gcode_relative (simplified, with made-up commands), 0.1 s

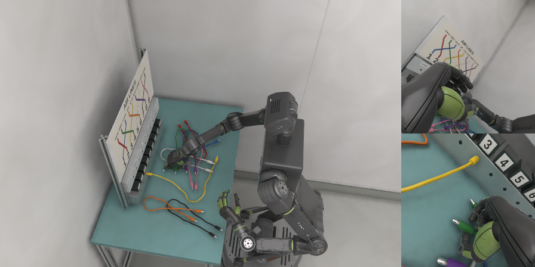R 551 -76 -5, 0 1 -100, 98 19 0, 13, tips 17 27 106, 17 66 107, 6 43 74, -10 40 66, -21 39 60. L 210 182 251, 8 -99 7, -85 -11 -51, 29, tips 15 -25 125, 21 -69 125, 4 -69 125, -12 -69 122, -27 -71 109. Base. Camera 154 1072 1746, 13 -63 -77, -98 -19 -2

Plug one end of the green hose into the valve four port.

T1 G91 G1 X-0.2 Y0.4 Z0.6 A0.0 B0.0 C0.0 S11.5
T1 M100 (thumb) 0.8 2.1 -0.3
T1 M100 (index) 0.2 -2.3 0.9
T2 G91 G1 X0.0 Y0.0 Z0.0 A0.0 B0.0 C0.0 S29.3
